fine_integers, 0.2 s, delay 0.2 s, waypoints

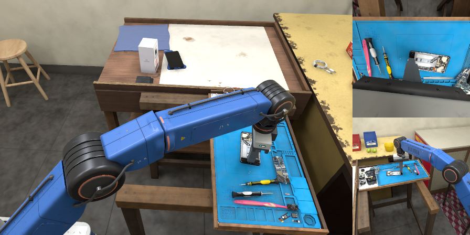R 1076 348 746, 1 0 -100, 15 99 0, 0. Camera 841 -173 1470, -4 70 -72, 100 6 0
107615,34762,74636,2291,31241,-2,0

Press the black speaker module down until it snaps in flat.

107639,34786,74160,2302,31244,31,14
